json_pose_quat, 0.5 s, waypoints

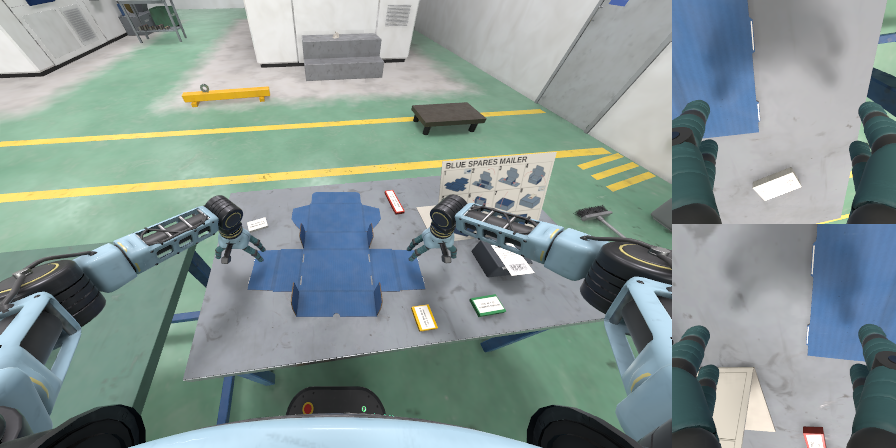R 535 -314 79, 10 -15 -98, 1 99 -15, 112, tips 19 -66 131, 19 66 131, -19 66 131, -19 -66 131. L 533 314 78, 10 16 -98, -1 99 16, 112, tips 19 66 131, 19 -66 131, -19 -66 131, -19 66 131. Base. Head 0 50. Camera 132 0 705, 64 0 -77, 0 -100 0
{"right": {"position": [0.535, -0.314, 0.079], "rotation": [0.051, 0.001, 0.996, -0.075], "gripper": 0.112, "thumb": [0.019, -0.066, 0.131], "index": [0.019, 0.066, 0.131], "middle": [-0.019, 0.066, 0.131], "ring": [-0.019, -0.066, 0.131]}, "left": {"position": [0.533, 0.314, 0.078], "rotation": [0.050, -0.003, 0.996, 0.078], "gripper": 0.112, "thumb": [0.019, 0.066, 0.131], "index": [0.019, -0.066, 0.131], "middle": [-0.019, -0.066, 0.131], "ring": [-0.019, 0.066, 0.131]}, "base": [0.000, 0.000, 0.000], "head": [0.001, 0.872]}

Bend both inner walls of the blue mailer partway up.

{"right": {"position": [0.512, -0.375, 0.055], "rotation": [0.001, -0.001, 0.996, -0.094]}, "left": {"position": [0.509, 0.376, 0.054], "rotation": [-0.004, -0.003, 0.995, 0.098], "index": [0.019, -0.065, 0.131], "middle": [-0.019, -0.065, 0.131]}}
